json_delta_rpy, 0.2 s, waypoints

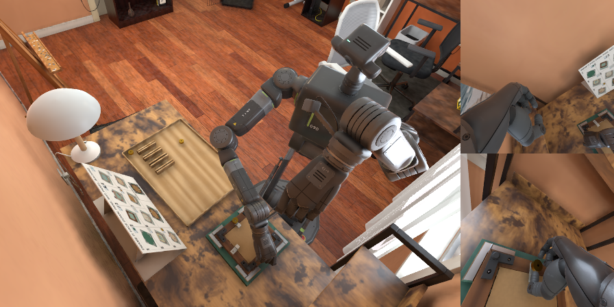R 499 41 53, 0 0 -100, 51 86 0, 17, tips 17 24 107, 17 69 108, 6 44 74, -10 41 66, -21 39 60. L 581 35 621, 0 0 -100, -97 25 0, 6, tips 17 -32 106, 18 -62 108, 6 -43 74, -10 -41 66, -22 -39 59. Base. Camera 893 35 1145, -53 -27 -81, -56 82 8

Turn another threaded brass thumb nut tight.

{"right": {"position": {"x": 1.2, "y": 0.3, "z": 1.3}, "rotation": {"roll": 0.1, "pitch": 0.0, "yaw": 19.4}, "grip": 0.17, "thumb": {"thumb_x": 0.0, "thumb_y": -0.2, "thumb_z": -0.1}, "index": {"index_x": 0.1, "index_y": -0.7, "index_z": -0.1}, "middle": {"middle_x": 0.0, "middle_y": 0.0, "middle_z": 0.1}, "ring": {"ring_x": -0.1, "ring_y": 0.0, "ring_z": 0.0}, "little": {"little_x": 0.3, "little_y": 0.0, "little_z": 0.2}}, "left": {"position": {"x": -0.3, "y": -0.1, "z": 0.1}, "thumb": {"thumb_x": -0.4, "thumb_y": 0.0, "thumb_z": 0.5}, "index": {"index_x": -0.3, "index_y": 0.4, "index_z": -0.1}, "middle": {"middle_x": 0.0, "middle_y": 0.0, "middle_z": 0.1}, "ring": {"ring_x": 0.0, "ring_y": -0.1, "ring_z": -0.1}, "little": {"little_x": 0.2, "little_y": 0.1, "little_z": 0.0}}}
